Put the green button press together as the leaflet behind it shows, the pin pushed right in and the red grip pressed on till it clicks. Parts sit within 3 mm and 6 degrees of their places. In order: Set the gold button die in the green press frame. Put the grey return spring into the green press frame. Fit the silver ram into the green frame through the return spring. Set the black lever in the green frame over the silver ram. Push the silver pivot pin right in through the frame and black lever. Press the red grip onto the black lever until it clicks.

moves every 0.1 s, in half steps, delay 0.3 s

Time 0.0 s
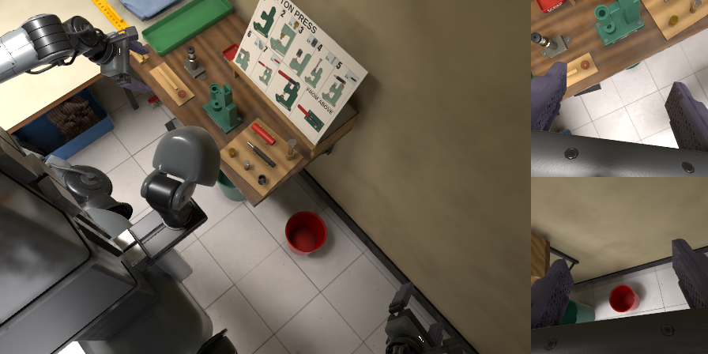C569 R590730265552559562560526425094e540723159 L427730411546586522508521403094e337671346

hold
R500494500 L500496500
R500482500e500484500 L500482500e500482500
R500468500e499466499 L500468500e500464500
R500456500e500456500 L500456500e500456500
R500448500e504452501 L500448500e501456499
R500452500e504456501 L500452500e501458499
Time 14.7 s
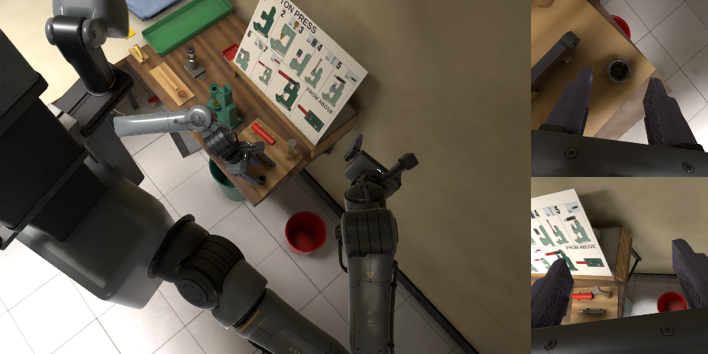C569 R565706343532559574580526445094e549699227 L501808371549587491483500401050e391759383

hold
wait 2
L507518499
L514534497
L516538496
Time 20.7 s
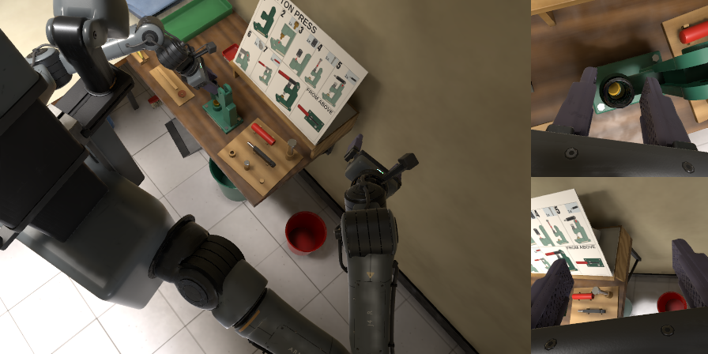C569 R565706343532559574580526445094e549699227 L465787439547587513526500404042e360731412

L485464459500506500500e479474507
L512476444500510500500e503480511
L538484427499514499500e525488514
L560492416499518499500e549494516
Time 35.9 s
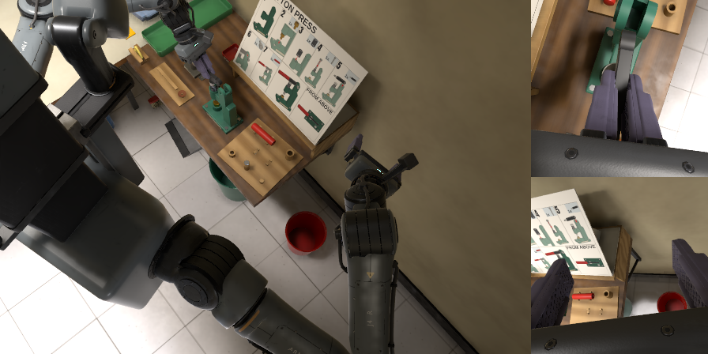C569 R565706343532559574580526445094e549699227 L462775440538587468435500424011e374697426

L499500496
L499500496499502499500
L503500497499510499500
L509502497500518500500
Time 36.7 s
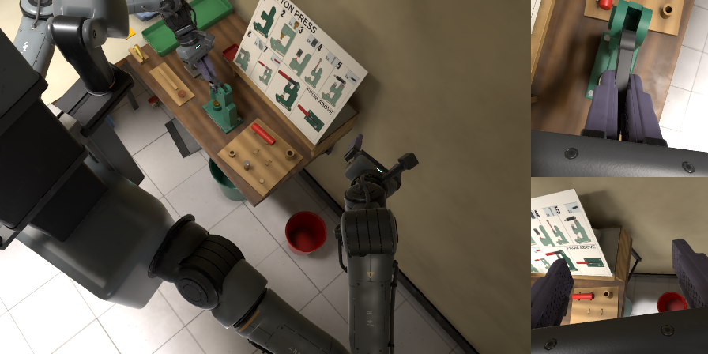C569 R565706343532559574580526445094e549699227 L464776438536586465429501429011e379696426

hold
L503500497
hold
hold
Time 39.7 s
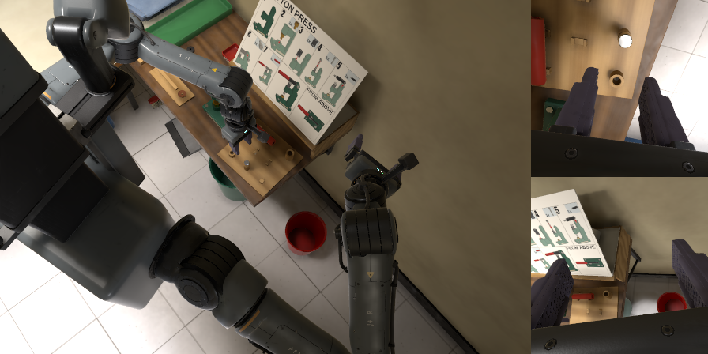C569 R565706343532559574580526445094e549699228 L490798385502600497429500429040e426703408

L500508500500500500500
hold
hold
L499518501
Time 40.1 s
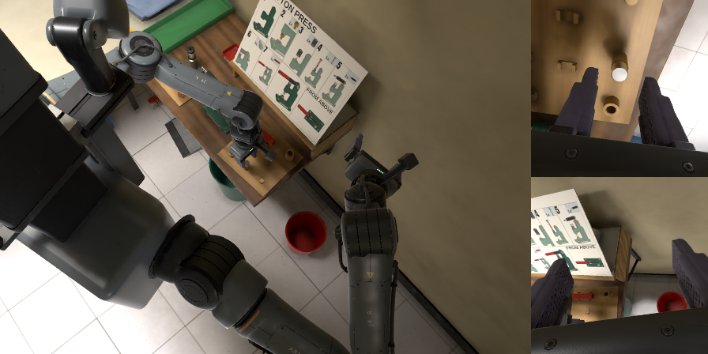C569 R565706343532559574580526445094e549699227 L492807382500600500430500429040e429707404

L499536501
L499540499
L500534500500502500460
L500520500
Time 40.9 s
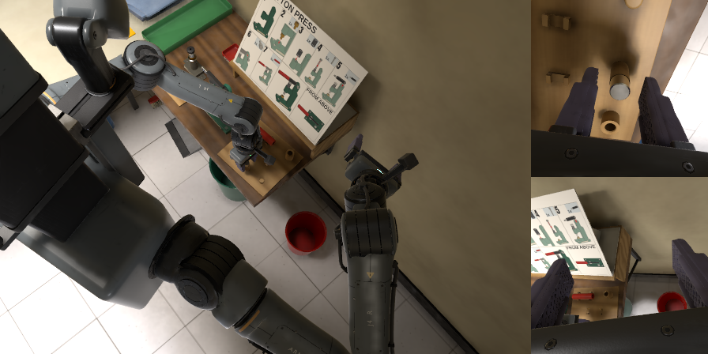C569 R565706343532559574580526445094e549699227 L492815382500600500429500429040e430712402

L500496500
L500474500
L500450500
L500436503499496499500
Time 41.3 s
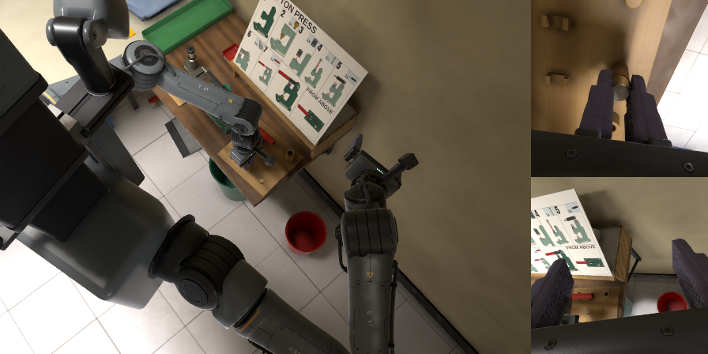C569 R565706343532559574580526445094e549699227 L492815382500600500429500429016e430711402

L494434503497494494500
L487448507495488486500
L482468510492478477500
L473480512489470469500
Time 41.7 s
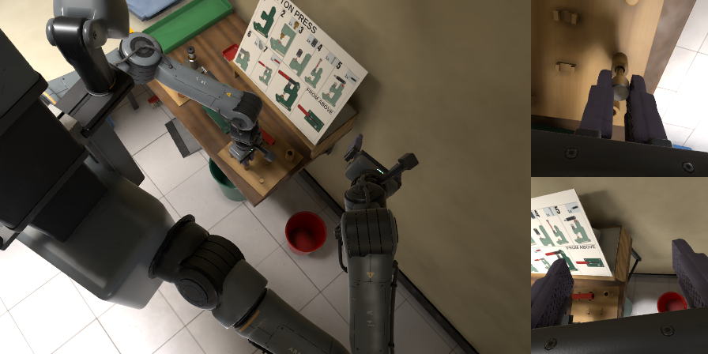C569 R565706343532559574580526445094e549699227 L492806382501600500430500428016e428706405

L470484515486464460500
L469484517482460456500
L469482517482460456500
L470480518484460455500
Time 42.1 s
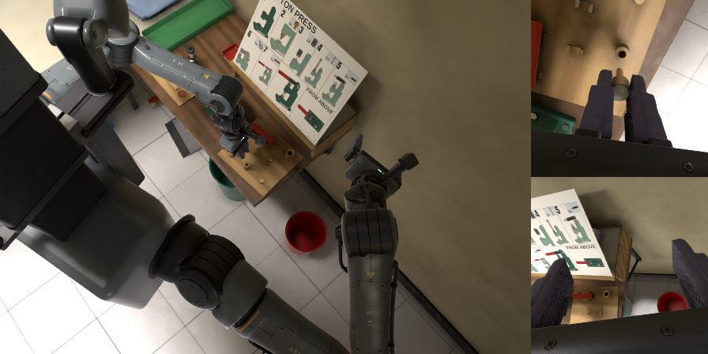C569 R565706343532559574580526445094e549699227 L487797385522597495446508416016e404707419

L470480518484460455500
L469480519485460456500
L469480522485460456500
L467480524485460453500
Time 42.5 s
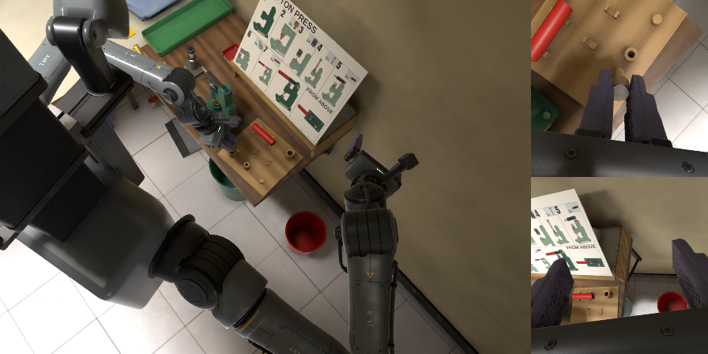C569 R565706343532559574580526446094e549699227 L480793389555583495478509403016e371715421

L464478524485460453500
L463478525485460456500e428528455
L466478531485458456500e450532457
L468480534486458455500e468542459
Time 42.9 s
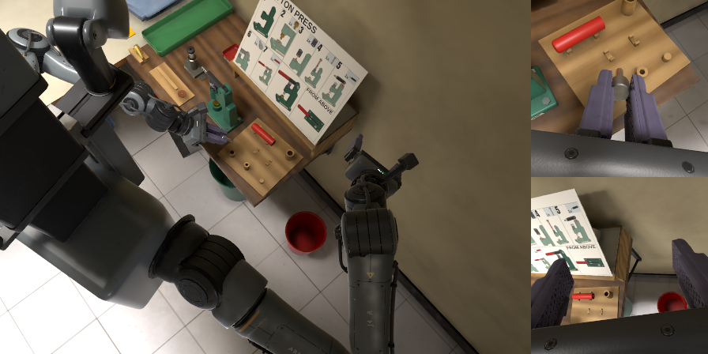C569 R565706343532559574580526445094e549699227 L473788394579560508511498401016e346722413

L473484535486460455500
L478484538486460455500
L483484542486460455500
L484486541486460455500
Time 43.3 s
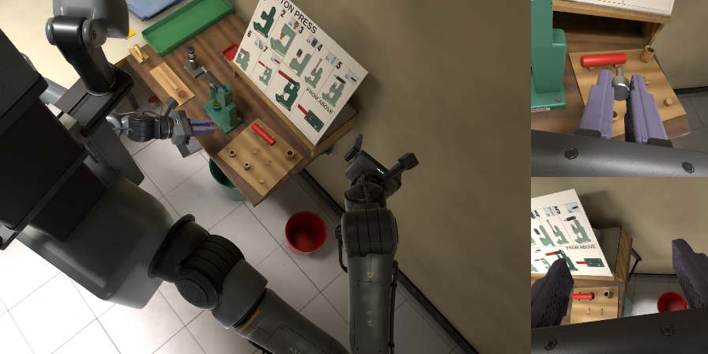C569 R565706343532559574580526445094e549699227 L465783401589534530538478410016e337730404

L487488538486462457500
L497492537489470469500
L508494534493480479500
L522496531496488487500
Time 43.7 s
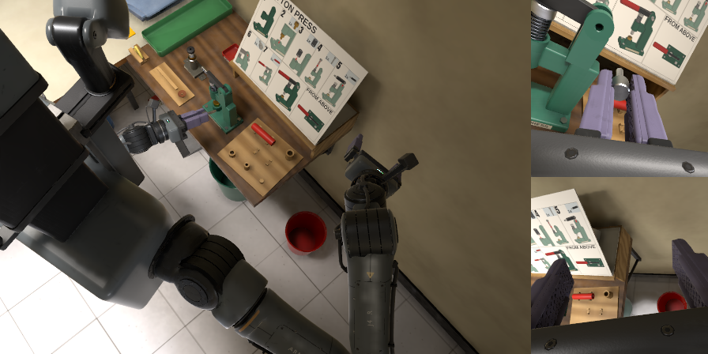C569 R565706343532559574580526445094e549699227 L460779409585511551550457425016e339739398

L529498527
L521500516
hold
hold
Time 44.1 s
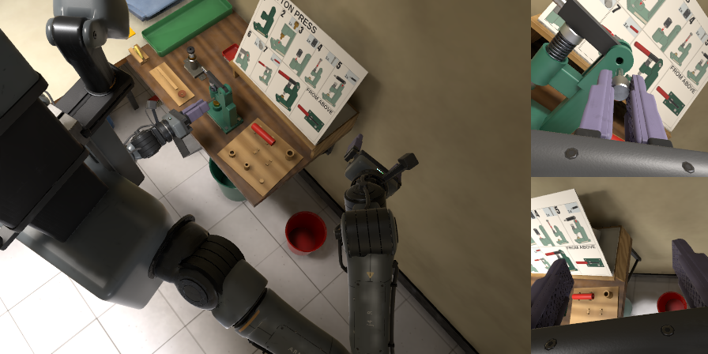C569 R565706343532559574580526445094e549699227 L461778417576500565553443438016e345747393

hold
L508500506501500499500
L514500511
L517500514
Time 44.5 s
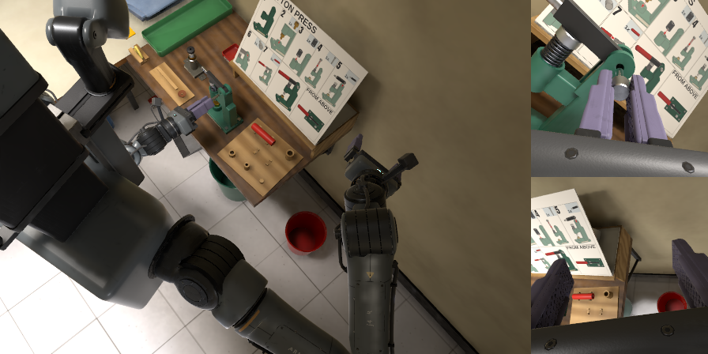C569 R565706343532559574580526445094e549699227 L464778419576500565553443438016e347747394

L517500514e515496510
L517500514
L517500514
L517500514
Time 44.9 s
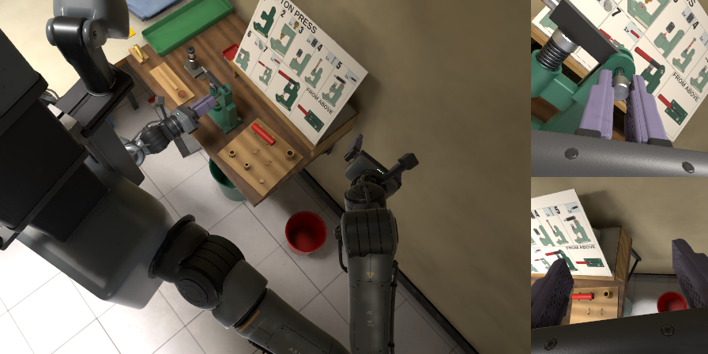C569 R565706343532559574580526445094e549699227 L467778422576499565553443438016e350748395

L515500513
L510500507
hold
hold
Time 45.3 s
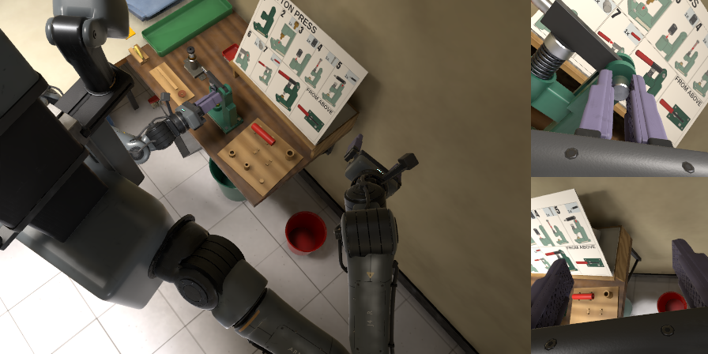C569 R565706343532559574580526445094e549699227 L470778424576499565553443438016e352748396

L501500501
hold
hold
hold
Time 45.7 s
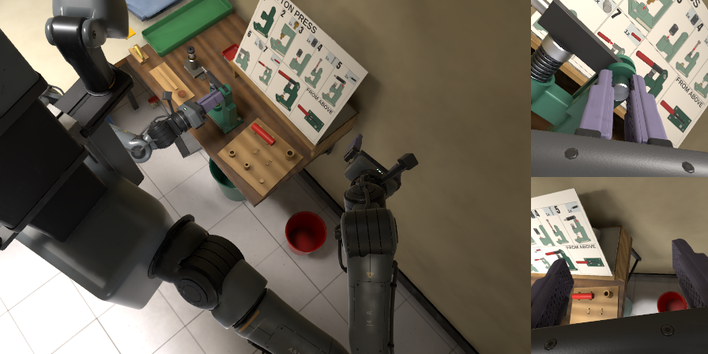C569 R565706343532559574580526445094e549699227 L471778425576500565553443438016e353748396

L500500500
hold
hold
hold
L500500500500500500520
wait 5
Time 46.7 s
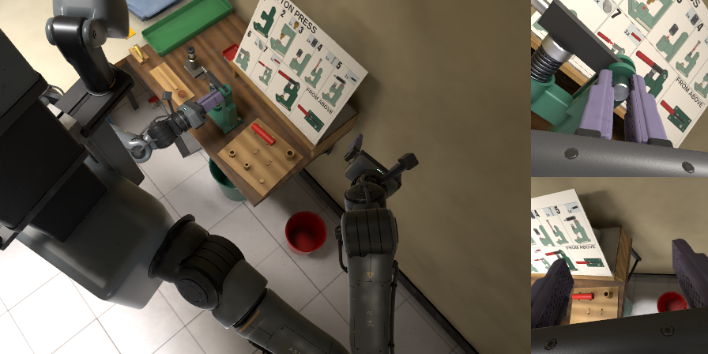C569 R565706343532559574580526445094e549699227 L471778425576499565553443437016e353748396

hold
L492500491
L475500477500500500510
L464500463501502501500
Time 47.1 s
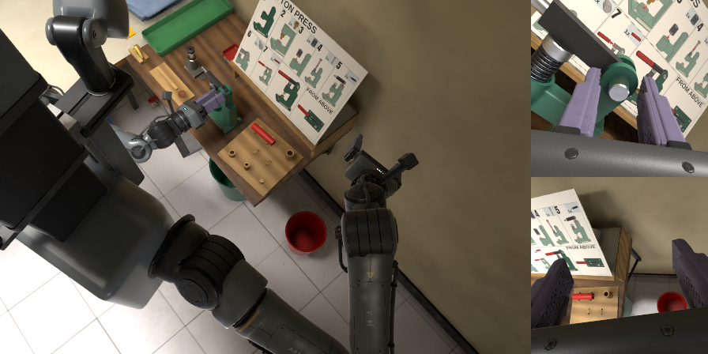C569 R565706343532559574580526445094e549699227 L471778425576500565553443438036e353748396

L461500454503506506500
L479500456506512511500
L503500463508520517500
L526500466512530524500
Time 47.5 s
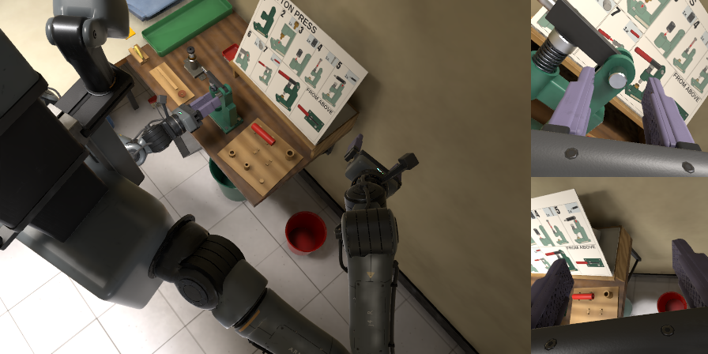C569 R565706343532559574580526445094e549699227 L466778420576500564553443437046e349747395

L539502462515538533500
L544502460517544537500e499444548
L546502458517546537500e508440551
L544504460517544537500
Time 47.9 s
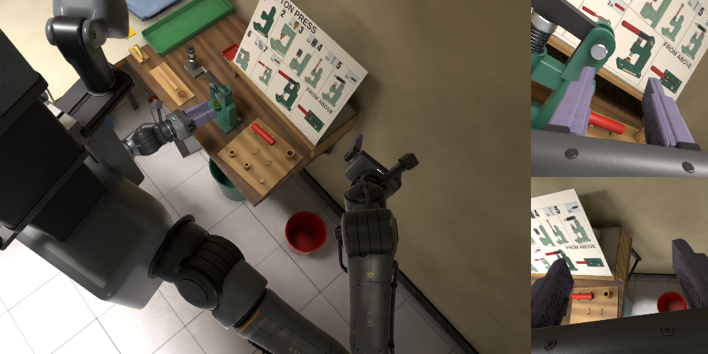C569 R565706343532559574580526445094e549699227 L466778411585507552549454426046e344742397

L540506458518544538500
L539504459517546540500
L539504462515546538500
L540506469517544537500
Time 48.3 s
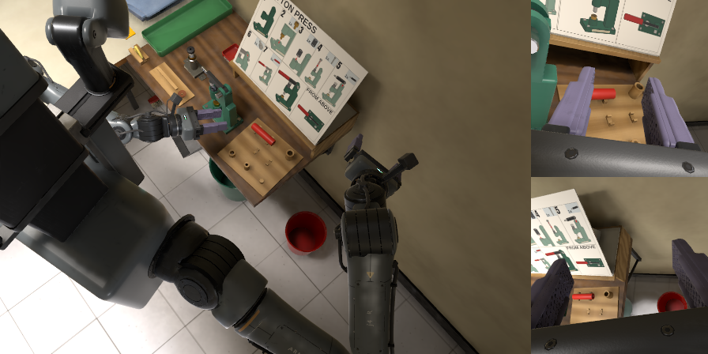C569 R565706343532559574580526445094e549699227 L477779401593530521528480406046e346728410

L541512476518544538500
L544518488518544538500
L547526505518544538500e621446530
L548536523517544540500
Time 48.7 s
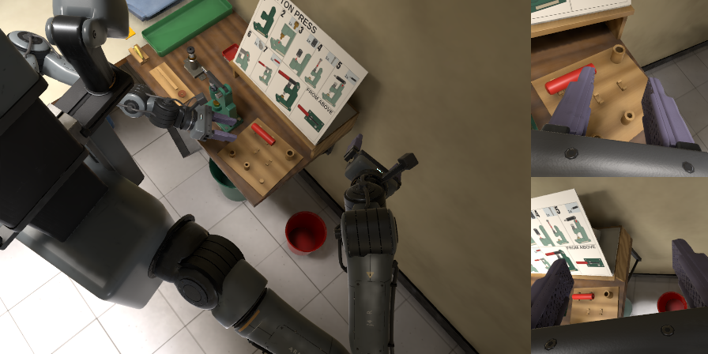C569 R565706343532559574580526445094e549699227 L485780393584554496498497400046e360717419

L552544542518544541500
L552548550518542538500
L550548554515540536500
L539556551514536531500
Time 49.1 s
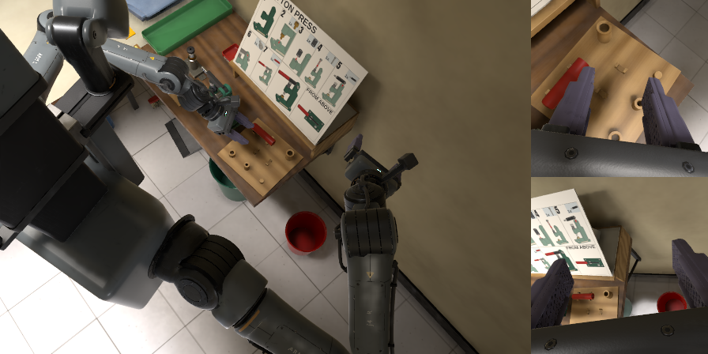C569 R565706343532559574580526445094e549699227 L495786394564575482468504405046e381709423

L529566541512528524500
L517564528510518518500
L508552517507512510500
L503532511504506504500
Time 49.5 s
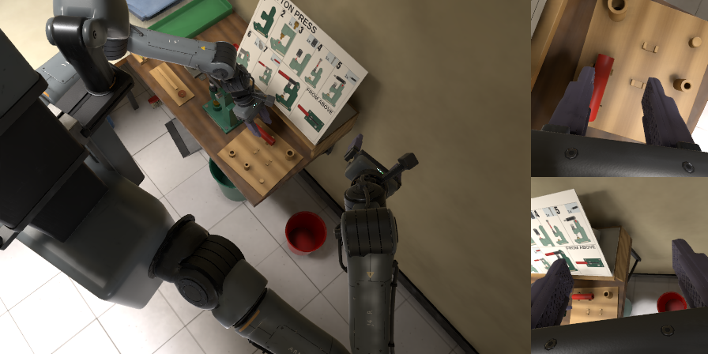C569 R566706343532559574580526445094e549699227 L505797406534591476439502421046e413703416

hold
L499504501
hold
L500500500
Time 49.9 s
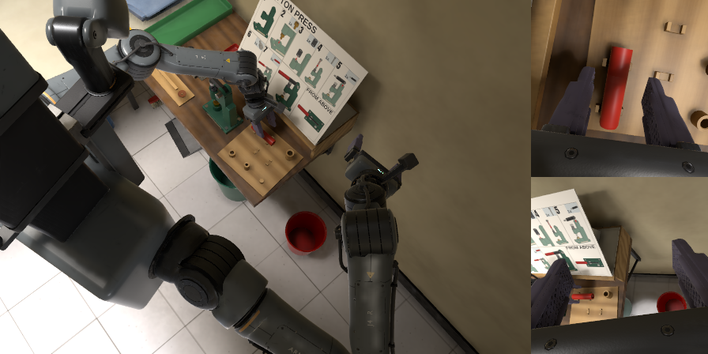C569 R565706343532559574580526445094e549699227 L508808410523595477431500428046e428707405

hold
hold
hold
hold
L499516501
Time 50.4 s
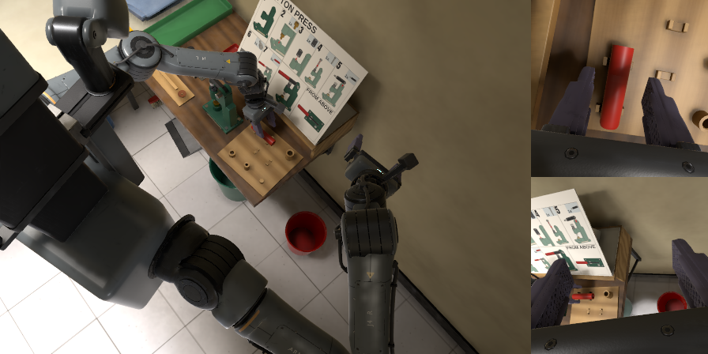C569 R565706343532559574580526445094e549699227 L508809410523595478431500428046e428707405

L499532501501502501500
L499540501
L500540500
L499536501
L500530500500500500460
L500516500500500500460
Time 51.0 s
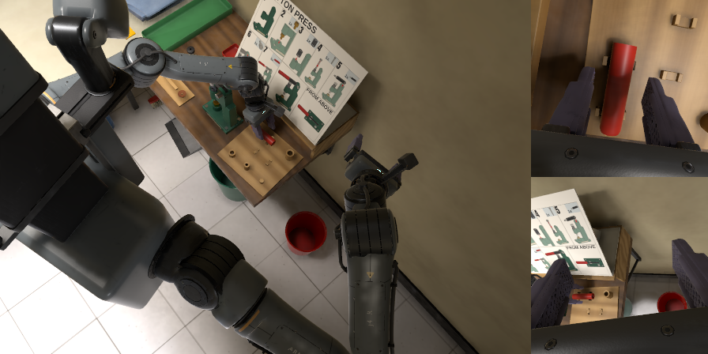C569 R565706343532559574580526445094e549699227 L508814410523595478430500428046e430710402

L501504499500500500460
hold
hold
L500500500500500500463
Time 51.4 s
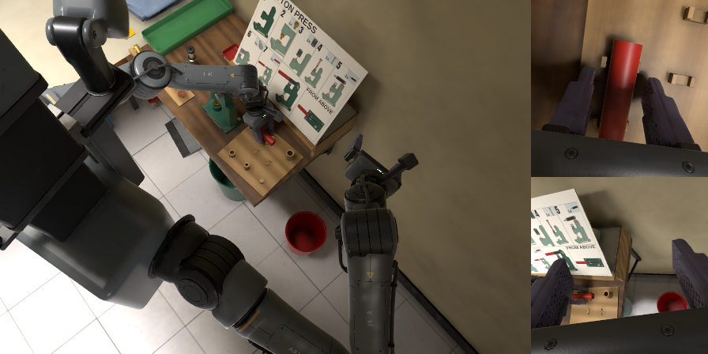C569 R565706343532559574580526445094e549699227 L508821410522595478430500428046e433715397

hold
hold
L500496500
L500476500
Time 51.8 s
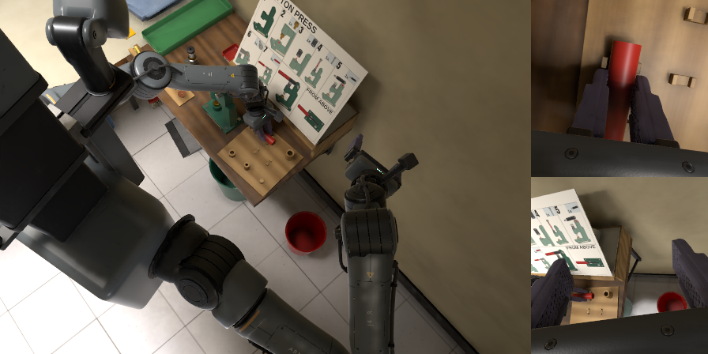C569 R565706343532559574580526445094e549699227 L508821410522595478430500428024e433715397

L499450501
L499418501501502499500
L500394500503502497500
L497382500503504494500
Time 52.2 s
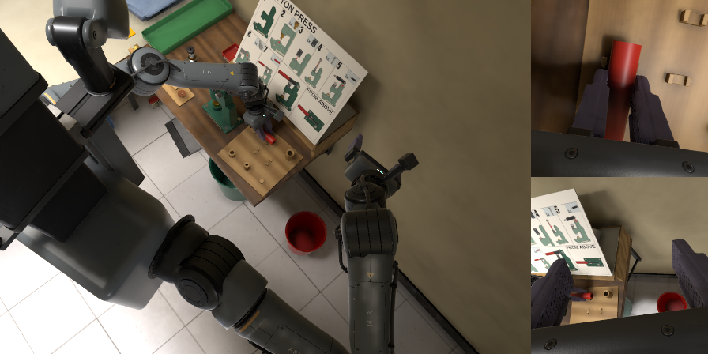C569 R565706343532559574580526445094e549699227 L507815410522595478430500428024e430711401

L494378500504506493500
L486382508504506493500
L476392518506504494500
L463412534506504494500
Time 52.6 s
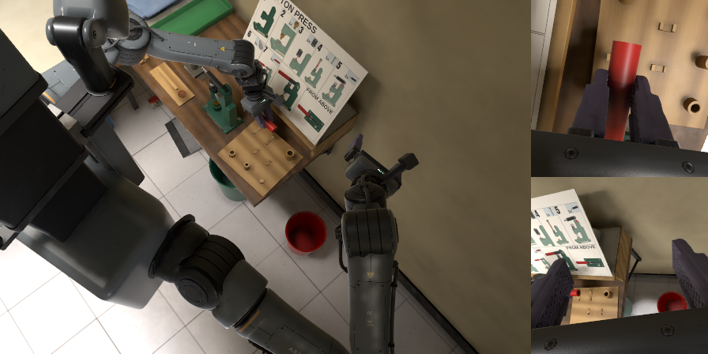C569 R565706343532559574580526445094e549699227 L507790411526595481429506430024e420694413

L447434549503504494500
L431460567501502496500
L420480578503502497500
L414494584503502497500
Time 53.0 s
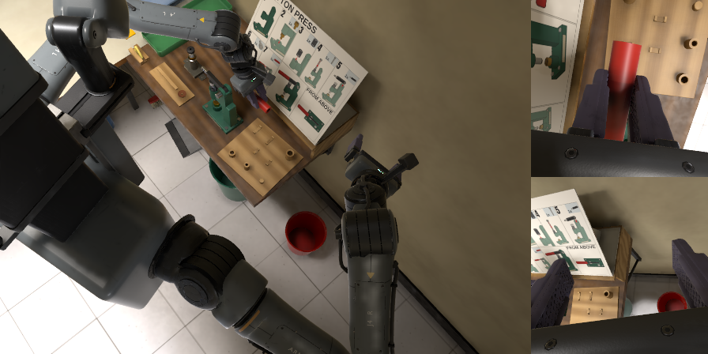C569 R565706343532559574580526445094e549699227 L499770418530594484427512433024e407681420

L413498588503502497500
L413500585501502499500
L413500585501502499500
L414500587503502497500
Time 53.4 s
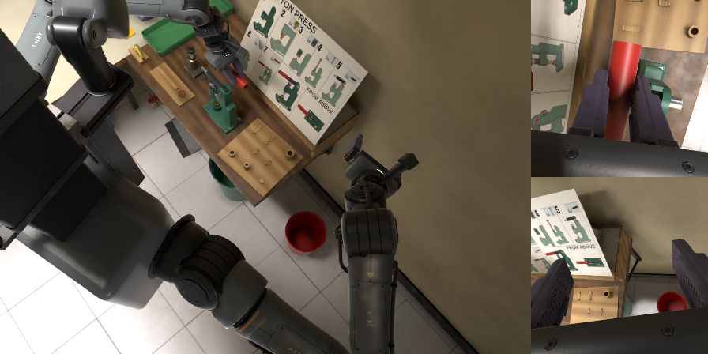C569 R565706343532559574580526445094e549699227 L480767436532594486426515434024e389679425

L414502587
L417506578503502500500
L424514566504502499500
L440530542
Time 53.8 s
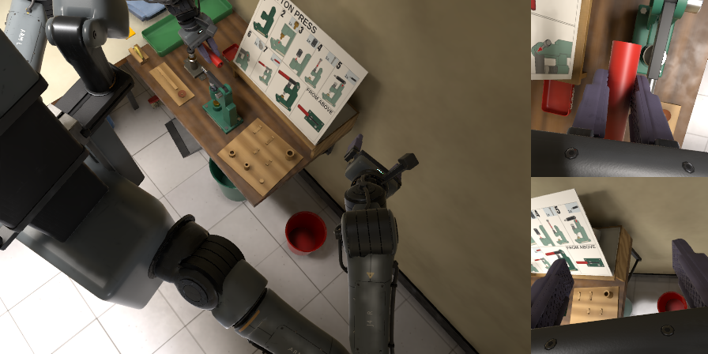C569 R565706343532559574580526445094e549699227 L463767453534593486426517435024e379678426

L456542515
L477544491500500500500
L497536477
L512522469
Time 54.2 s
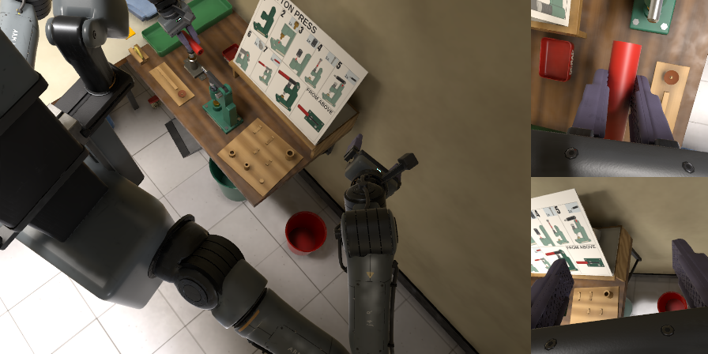C569 R565706343532559574580526445094e549699227 L447773465534593488425519436024e370681426

L522508471
L514500483
L506500494
hold
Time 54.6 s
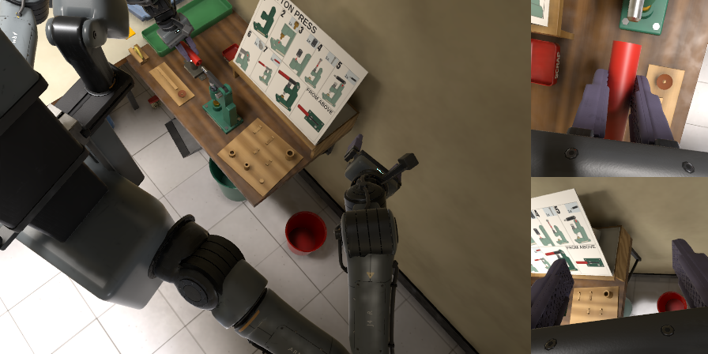C569 R565706343532559574580526445094e549699227 L448779459534593488425519436024e369683426

hold
hold
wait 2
L497500500
hold
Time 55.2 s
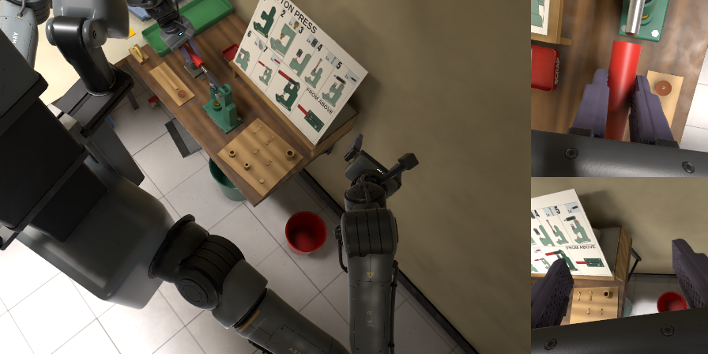C569 R565706343532559574580526445094e549699227 L449779459534593488425519436024e369683426

L500500500
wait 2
L504500493
L511500486
L517500480
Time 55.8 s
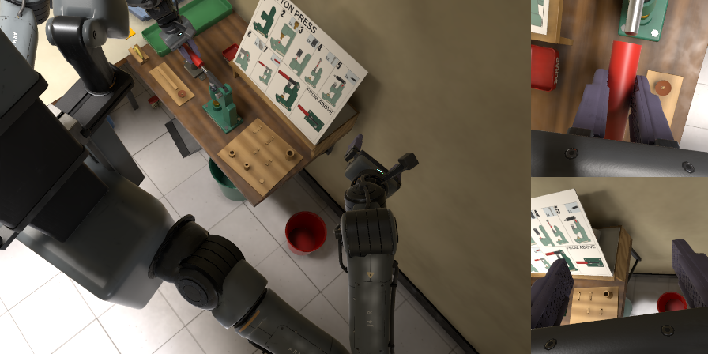C569 R565706343532559574580526445094e549699227 L449779459534593488425519436024e369683426

L520500478
L521500476
L520500475
L519502479
